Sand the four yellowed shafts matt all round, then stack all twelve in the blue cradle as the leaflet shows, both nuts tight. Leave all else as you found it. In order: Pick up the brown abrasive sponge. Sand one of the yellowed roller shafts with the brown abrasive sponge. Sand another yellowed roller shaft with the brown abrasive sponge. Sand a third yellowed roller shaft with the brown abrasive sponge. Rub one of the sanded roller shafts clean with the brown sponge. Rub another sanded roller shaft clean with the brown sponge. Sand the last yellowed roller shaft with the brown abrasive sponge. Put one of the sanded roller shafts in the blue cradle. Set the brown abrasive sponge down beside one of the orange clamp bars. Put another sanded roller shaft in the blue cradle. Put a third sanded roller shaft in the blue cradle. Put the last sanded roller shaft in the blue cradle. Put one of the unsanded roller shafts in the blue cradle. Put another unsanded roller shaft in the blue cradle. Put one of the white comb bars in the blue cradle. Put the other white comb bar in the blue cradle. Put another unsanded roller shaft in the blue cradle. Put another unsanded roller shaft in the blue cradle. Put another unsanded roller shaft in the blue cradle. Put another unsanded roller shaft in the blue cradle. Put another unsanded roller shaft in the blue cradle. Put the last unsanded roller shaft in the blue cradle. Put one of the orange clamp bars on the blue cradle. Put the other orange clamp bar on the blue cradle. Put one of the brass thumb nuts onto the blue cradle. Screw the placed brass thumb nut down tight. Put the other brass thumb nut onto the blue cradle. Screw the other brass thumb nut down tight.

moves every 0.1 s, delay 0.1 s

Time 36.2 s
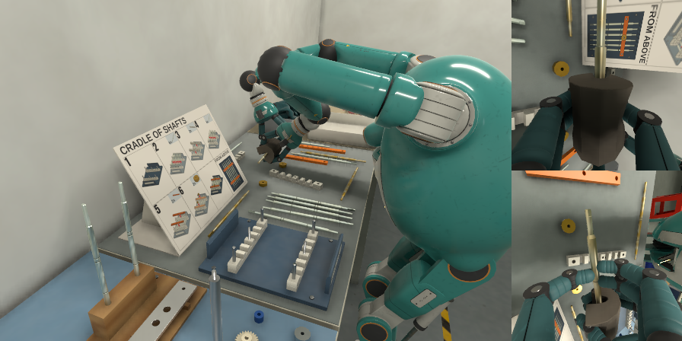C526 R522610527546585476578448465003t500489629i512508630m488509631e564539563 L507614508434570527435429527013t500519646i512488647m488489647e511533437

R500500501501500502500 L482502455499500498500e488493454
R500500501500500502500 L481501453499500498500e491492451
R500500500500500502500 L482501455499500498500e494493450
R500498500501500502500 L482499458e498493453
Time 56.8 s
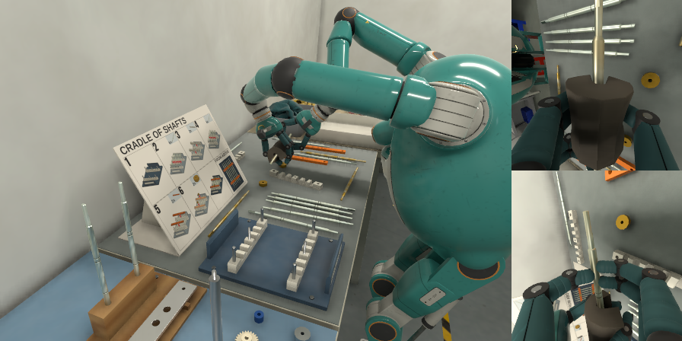C526 R527611525438576520570565469002t500489628i512507630m488509630e579513564 L521616498541590483417545533013t500517646i512487647m488487647e519537442

R500499501496500491500 L482500457504500509500
R499499501496500491500 L485499467504500509500
R500500501496500491500 L496500494504500509500
R500499500495500491500 L507501523504500510500
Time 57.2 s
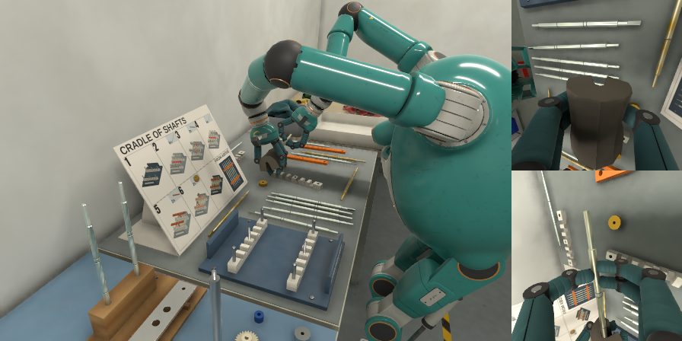C526 R528611525449585516578553466002t500489628i512507630m488509630e582509565 L515616486529595489411531535013t500517646i512487647m488487647e516529427

R500499501495500491500 L515501541503500510500
R499499501496500491500e503496500 L517500547503500509500
R499499500496500491500e503502505 L516500544504500509500
R499499499496501491500 L512500533504500510500
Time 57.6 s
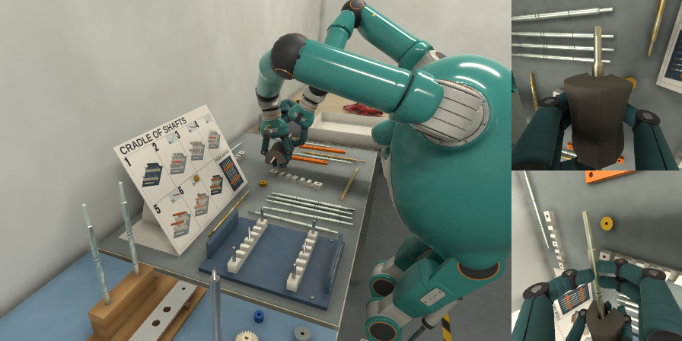C526 R528611526462592510585539464003t500489628i512507630m488509630e583508565 L521616504515599494408516536013t500517646i512487647m488487647e521526441

R499499499496501491500 L502501506504500510500
R498498499496500491500 L491499479504500509500
R498499500496500491500 L483500460504500509500
R499500502496501491500 L480500454504500509500i500501499
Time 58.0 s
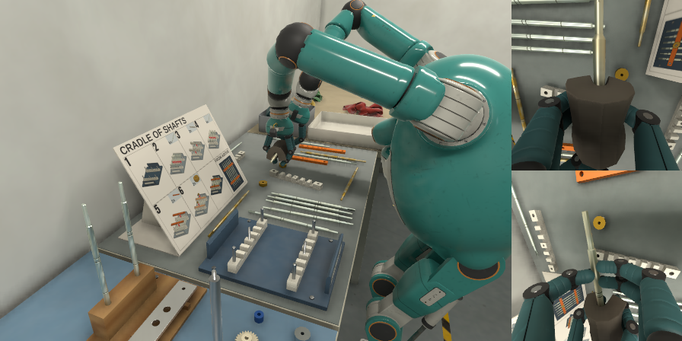C526 R528611525475597505589525462003t500489628i512507630m488509630e583509566 L518616499500600500407501537013t500517646i512487647m488487647e522520435

R500500502496501491500 L481500457504500509500
R500500502496501490500 L485500467504500509500
R500500501496501490500 L497500494503500509500e506485500
R500500500496500491500 L508500522503500510500
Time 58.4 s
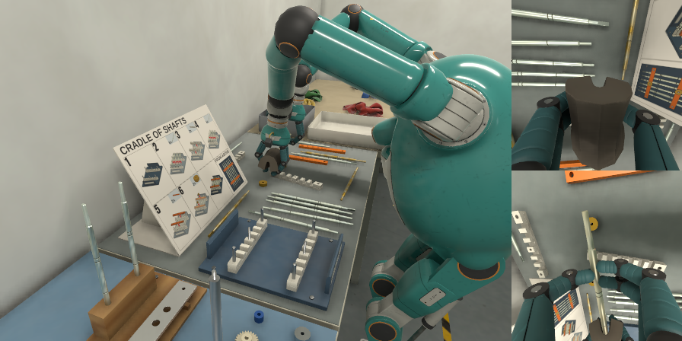C526 R528611525490599500591509461003t500489628i512507630m488509630e582513568 L512616487487599506408486536013t500517646i512486646m488487647e522513425

R500500501496500491500 L515499541503500510500
R499500501496501491500 L517499547504500509500i500502500
R499500500496501491500 L516499544504500509500
R499500499496501491500 L512500533504500510500
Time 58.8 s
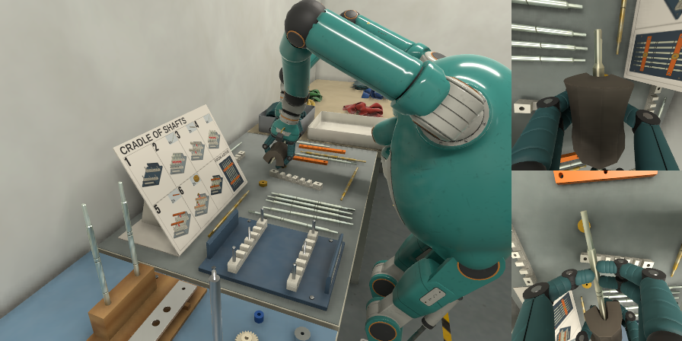C526 R529611525504600494592494461003t500489628i512507630m488510630e580517568 L518616505473596510411471535014t500517646i512486647m488487647e529511443

R499500500496501491500 L502499507504500510500e514490515
R499499500496501492500 L491499480504500510500e507484495
R498499500496501491500 L483499461504500510500e494489476
R499501501496501491500 L481500454503500509500e482498461
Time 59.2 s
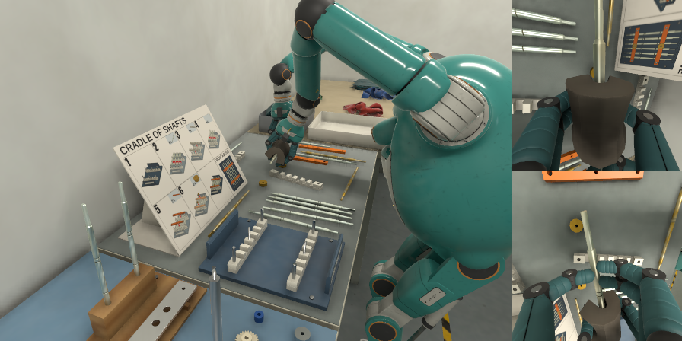C526 R529611525518598488590479461003t500489628i512507630m488509631e577522568 L515616500459590516416457533014t500517646i512486647m488487647e531507442

R499499501496500491500 L481498457504500509500e478507456
R500500501496500491500 L485499467504500509500e481511463
R500500500496501491500 L497499495504500510500e492510494
R500501500496501491500 L508499523503500510500e502510525
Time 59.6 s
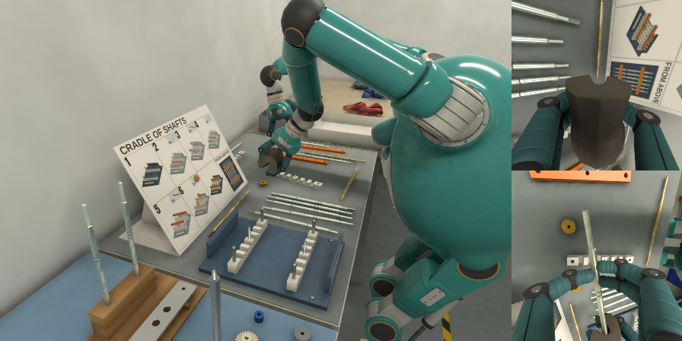C526 R529611525531594483586465463003t500489628i512507630m488509631e573527566 L509615488448583521423444530014t500517646i512486647m488487647e524510430

R500501501496501491500 L515500541503500510500e509511543
R500500501496500491500 L517499547504500510500
R499499500496500491500e491511490 L516499543504500509500e517512544
R499498499496500492500 L513498533503500508500e517510536
